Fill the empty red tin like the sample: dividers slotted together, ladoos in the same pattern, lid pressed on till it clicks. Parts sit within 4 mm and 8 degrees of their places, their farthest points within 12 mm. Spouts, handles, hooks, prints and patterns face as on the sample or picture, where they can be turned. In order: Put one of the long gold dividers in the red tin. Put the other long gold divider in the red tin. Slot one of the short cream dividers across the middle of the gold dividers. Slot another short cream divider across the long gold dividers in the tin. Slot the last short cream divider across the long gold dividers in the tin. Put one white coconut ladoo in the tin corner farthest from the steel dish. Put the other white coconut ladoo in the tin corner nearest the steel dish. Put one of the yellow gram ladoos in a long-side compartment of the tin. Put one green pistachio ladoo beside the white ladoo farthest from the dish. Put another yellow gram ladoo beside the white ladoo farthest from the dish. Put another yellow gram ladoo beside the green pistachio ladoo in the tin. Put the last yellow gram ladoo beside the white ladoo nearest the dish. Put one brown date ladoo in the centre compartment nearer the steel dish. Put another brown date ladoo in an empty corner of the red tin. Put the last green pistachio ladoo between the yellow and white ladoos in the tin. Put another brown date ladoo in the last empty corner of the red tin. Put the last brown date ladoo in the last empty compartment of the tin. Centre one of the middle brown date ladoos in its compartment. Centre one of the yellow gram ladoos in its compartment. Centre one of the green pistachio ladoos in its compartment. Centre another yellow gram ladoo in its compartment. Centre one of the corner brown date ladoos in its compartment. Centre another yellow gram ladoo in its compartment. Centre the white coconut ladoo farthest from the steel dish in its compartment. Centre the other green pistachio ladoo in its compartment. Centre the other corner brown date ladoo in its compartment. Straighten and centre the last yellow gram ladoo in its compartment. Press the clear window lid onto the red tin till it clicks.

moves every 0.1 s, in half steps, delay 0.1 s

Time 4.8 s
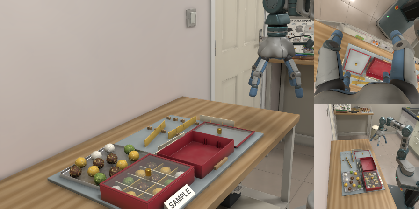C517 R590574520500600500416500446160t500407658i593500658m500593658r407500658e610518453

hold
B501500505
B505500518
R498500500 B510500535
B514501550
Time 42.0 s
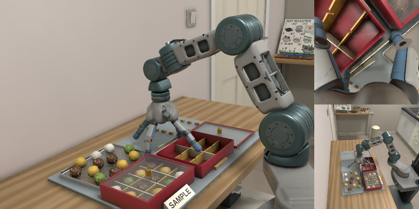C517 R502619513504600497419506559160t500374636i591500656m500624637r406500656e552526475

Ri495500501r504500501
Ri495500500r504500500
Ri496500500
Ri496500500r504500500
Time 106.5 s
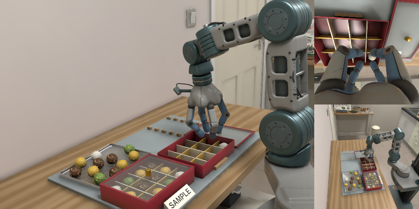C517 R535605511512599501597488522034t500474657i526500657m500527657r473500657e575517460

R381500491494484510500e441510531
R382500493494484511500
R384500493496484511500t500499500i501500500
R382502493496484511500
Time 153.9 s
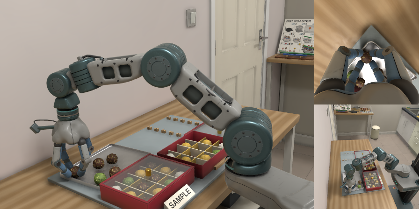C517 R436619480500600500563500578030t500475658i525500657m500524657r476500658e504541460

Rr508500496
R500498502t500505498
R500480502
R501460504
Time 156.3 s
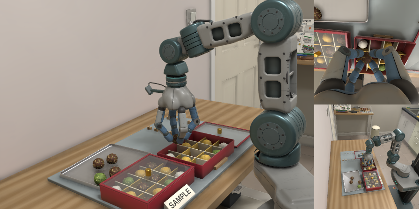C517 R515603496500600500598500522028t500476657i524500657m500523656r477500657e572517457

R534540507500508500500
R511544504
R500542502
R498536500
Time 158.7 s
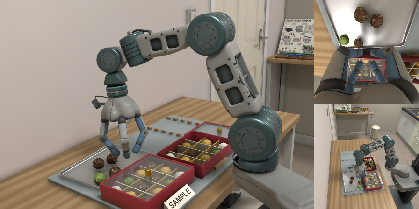C517 R472605480509599487599493516034t500473658i527500658m500527657r472500658e533523462

R465502489498500500500
R484500493e480502492
R493500497
hold
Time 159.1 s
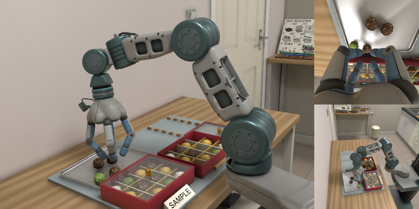C517 R465606477509599486599493515034t500473658i527500658m500527657r472500658e524526462

hold
hold
hold
R502518500t500498500i501500500m500502500r499500500
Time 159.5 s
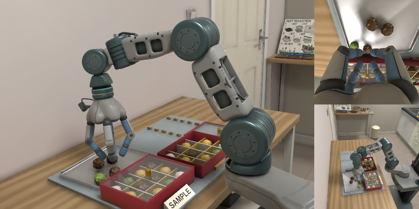C517 R465606477509599486599493515034t500473658i527500658m500527657r472500658e524526462

R504536499
R502544500t500499500m500501500
R502542500
R502540500
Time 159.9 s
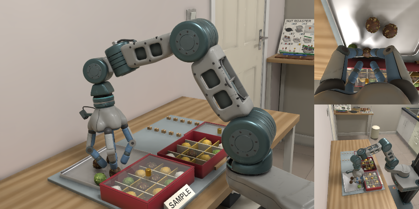C517 R465613477509599486599493515038t500472658i528500658m500528657r471500658e523527462

R500534500
R500520500500500500500
hold
hold
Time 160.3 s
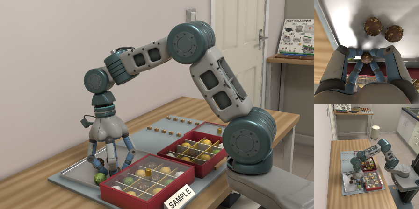C517 R465619477509599486599493515037t500472658i528500658m500528657r471500658e521528463

hold
Rt500506500i494500500m500496501r506500500
Rm500496501
Rt500506500i494500500m500495500r506500500
Rt500501499i498500499m500499499r502500499
Rt500504498i494500497m500494497r506500497
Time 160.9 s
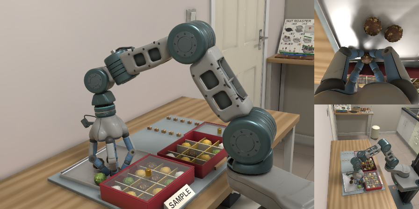C517 R465619477509599486599493515029t500476658i524500658m500525658r475500658e522528463

Rt500507497i489500495m500489496r511500495
Rm500490496
Ri490500496
R500490500
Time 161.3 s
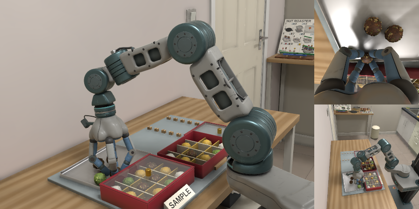C517 R465619477509599486599493515027t500478657i523500657m500524657r477500657e521528463

R500470500
R500452500
R500444500
R513446501
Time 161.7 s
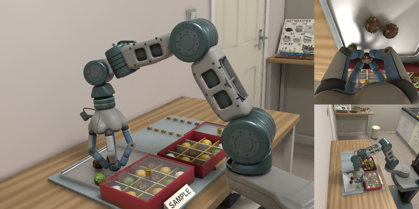C517 R465612477509599486599493515027t500478657i523500657m500524657r477500657e523527462

R533450503
R564464504498500502500
R588482507
R602496508498500502500
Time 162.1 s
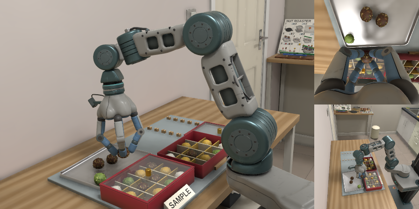C517 R475603478508599486599495515027t500478657i523500657m500524657r477500657e531522460

R606500508498500502500
R606500508498500502500
R606498508498500502500
R604500506498500502500
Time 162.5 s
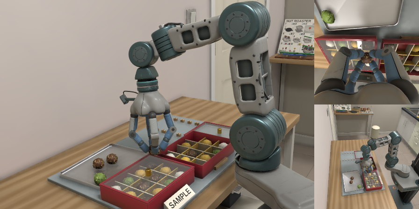C517 R497603479505599485599497515027t500478657i523500657m500524657r477500657e551518457

R604500508
R600504507498500502500
R593512506
R571526505
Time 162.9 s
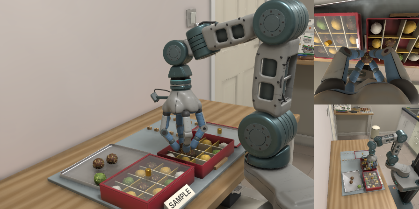C517 R519603480502599485599500515027t500478657i523500657m500524657r477500657e570517451

R535540503
R509544502
R500542500
R500530500
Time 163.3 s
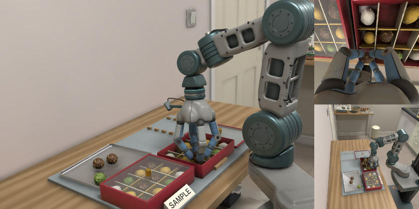C517 R526611481503599484599500515027t500478657i523500657m500524657r477500657e575517449

hold
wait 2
Rt500504498i493500497m500493497r507500497
Rt500501499i498500499m500498499r502500499
Rt500499500i501500500m500501500r499500500
